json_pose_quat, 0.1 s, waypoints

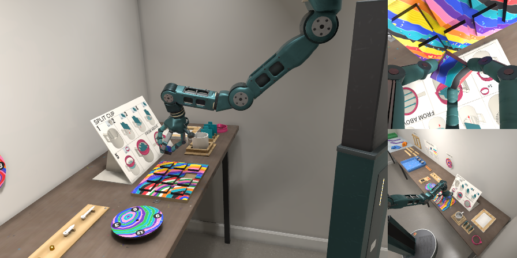R 544 326 117, 36 28 -89, 36 84 41, 51, tips 0 -33 152, 30 17 152, -30 17 152. Base. Camera -434 1024 602, 71 -62 -33, -67 -74 -6
{"arm": {"position": [0.544, 0.326, 0.117], "rotation": [0.150, 0.218, 0.947, 0.182], "gripper": 0.051, "thumb": [0.000, -0.033, 0.152], "index": [0.030, 0.017, 0.152], "middle": [-0.030, 0.017, 0.152]}, "base": [0.000, 0.000, 0.000]}

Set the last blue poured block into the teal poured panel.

{"arm": {"position": [0.503, 0.331, 0.113], "rotation": [0.124, -0.029, 0.987, 0.098], "gripper": 0.036, "thumb": [0.000, -0.025, 0.149], "index": [0.012, 0.010, 0.146], "middle": [-0.012, 0.013, 0.147]}, "base": [-0.001, 0.000, 0.000]}
